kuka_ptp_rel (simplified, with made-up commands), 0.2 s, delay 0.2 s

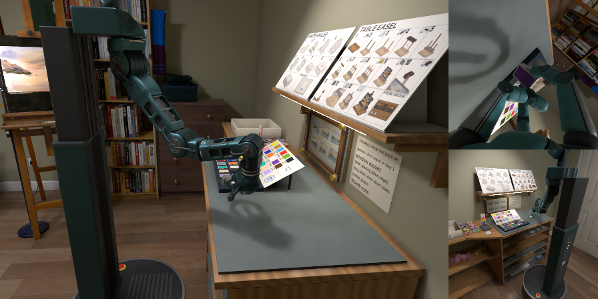R joints 36 37 68 11 -108 -140, 468 -164 891, -14 75 -65, -27 61 75, 34, tips 0 30 107, 20 12 153, -20 11 153. Torso joints 674. Base. Camera 294 -1091 1361, 12 94 -32, 99 -12 3

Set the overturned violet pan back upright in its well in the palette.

PTP_REL {A1 -3.16, A2 -6.17, A3 14.53, A4 0.57, A5 2.36, A6 -0.47}
GRIP(18.8)
